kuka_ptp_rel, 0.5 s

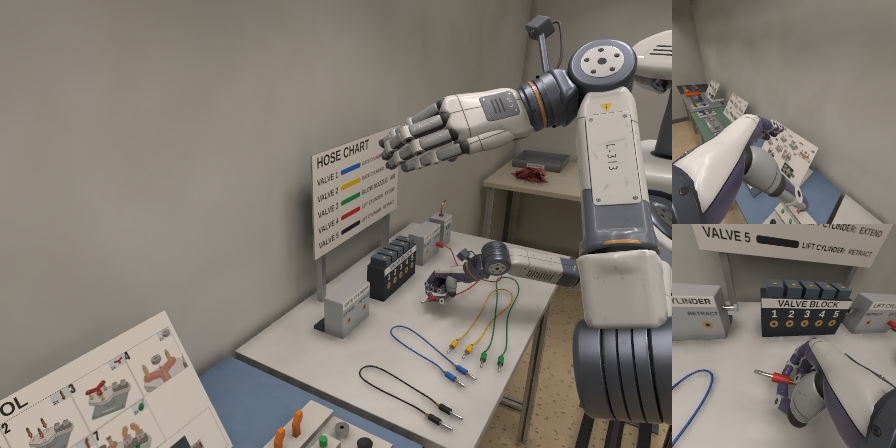R joints 4 21 -27 108 -2 -59 72, 536 -129 35, 26 43 -87, 89 -45 5, 2, tips 18 34 106, 18 58 108, 7 43 65, -9 40 58, -21 40 53. L joints -56 85 127 133 77 -107 96, 343 433 615, 73 -16 -67, -41 -88 -24, 96, tips 15 12 123, 21 -106 124, 4 -106 125, -13 -107 122, -28 -104 102. Torso joints 812. Base. Camera 72 1041 773, 52 -77 -37, -83 -56 -1

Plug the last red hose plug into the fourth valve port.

R: PTP_REL {A1 -3.05, A2 -7.74, A3 2.68, A4 -0.41, A5 -30.53, A6 -7.43, A7 25.79}
R: GRIP(0.0)
R: SET_thumb({thumb_x 0.1, thumb_y 3.7, thumb_z -2.1})
R: SET_index({index_x 0.1, index_y -3.8, index_z -2.0})
R: SET_middle({middle_x 0.0, middle_y 1.0, middle_z -1.0})
R: SET_ring({ring_x -0.5, ring_y 2.0, ring_z -1.9})
R: SET_little({little_x -0.3, little_y 0.9, little_z -0.9})
L: PTP_REL {A1 -0.04, A2 0.34, A3 0.00, A4 -0.14, A5 -0.13, A6 -0.17, A7 0.08}
SET_torso({t1 -0.9})
